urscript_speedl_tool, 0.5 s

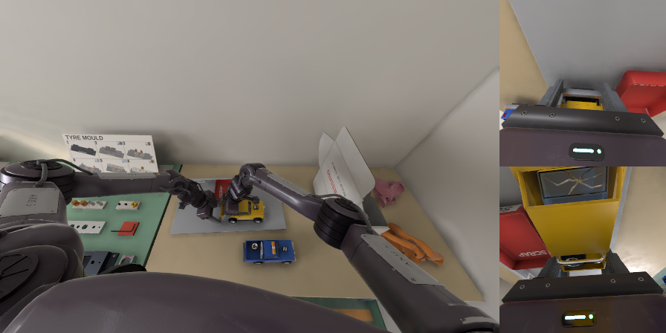R -107 700 331, -38 93 -1, 1 -1 -100, 71. L -142 730 330, 42 91 0, -1 0 100, 70. Base. Camera 763, 0 77 64, 100 0 0

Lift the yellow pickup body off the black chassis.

speedl(in_tool([-0.025, 0.002, -0.068, 0.00, 0.00, 0.00]), a=5) # right
rq_move(112) # right
speedl(in_tool([-0.001, 0.001, 0.000, 0.00, -0.01, 0.00]), a=5) # left
rq_move(42) # left
set_base([0.000, 0.000, 0.000])
